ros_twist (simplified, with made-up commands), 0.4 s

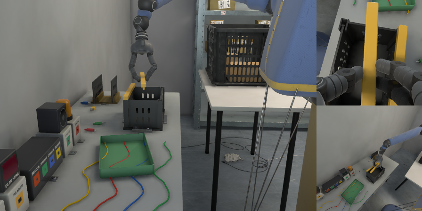R 705 -52 209, -10 41 -91, 98 22 -1, 15, tips 0 -19 175, 15 18 178, -15 18 178. Base. Camera 410 1340 516, 15 -94 -30, -99 -16 0

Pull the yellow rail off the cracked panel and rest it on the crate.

twist: {linear: {x: 0.134, y: 0.015, z: -0.043}, angular: {x: 0.00, y: 0.00, z: 0.18}}
gripper: {position: 0.000}
thumb: {thumb_x: 0.000, thumb_y: 0.000, thumb_z: 0.000}
index: {index_x: 0.000, index_y: 0.000, index_z: 0.000}
middle: {middle_x: 0.000, middle_y: 0.000, middle_z: 0.000}
cmd_vel: {linear: {x: 0.000, y: 0.000}, angular: {z: 0.000}}
